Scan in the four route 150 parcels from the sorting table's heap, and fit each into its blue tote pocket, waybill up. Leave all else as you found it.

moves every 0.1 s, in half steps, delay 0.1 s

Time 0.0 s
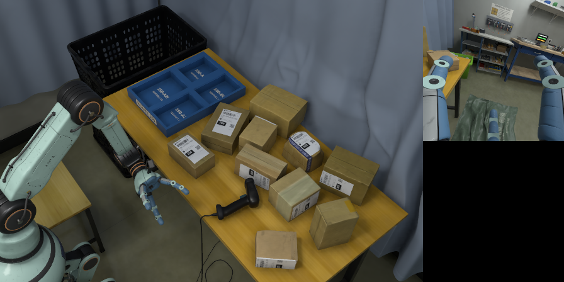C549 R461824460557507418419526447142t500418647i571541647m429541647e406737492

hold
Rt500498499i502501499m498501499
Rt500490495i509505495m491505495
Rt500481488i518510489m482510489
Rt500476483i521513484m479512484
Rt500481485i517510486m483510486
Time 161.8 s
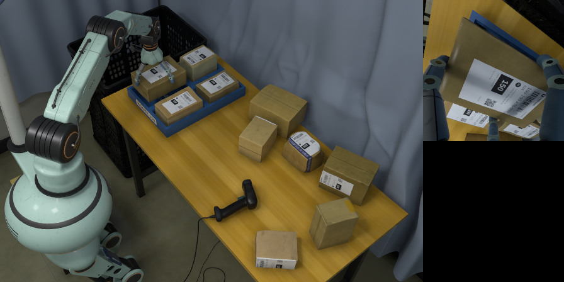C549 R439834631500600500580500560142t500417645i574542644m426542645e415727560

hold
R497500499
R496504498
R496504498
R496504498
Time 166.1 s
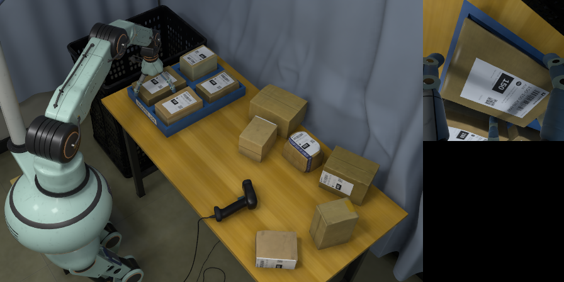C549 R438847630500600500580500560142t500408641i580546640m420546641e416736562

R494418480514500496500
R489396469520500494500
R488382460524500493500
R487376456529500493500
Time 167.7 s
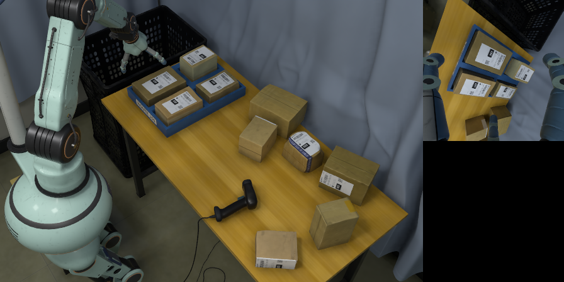C549 R433794614513591540578466553142t500408641i580546640m420546641e406681526

hold
hold
hold
hold
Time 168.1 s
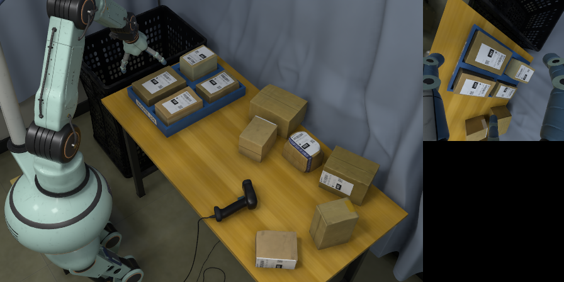C549 R433794614513591540578466553142t500408641i580546640m420546641e406681526

hold
hold
hold
hold
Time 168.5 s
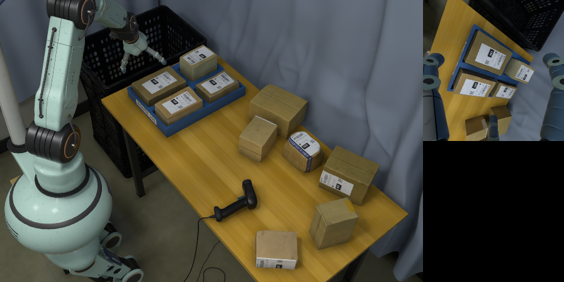C549 R433794614513591540578466553142t500408641i580546640m420546641e406681526

done
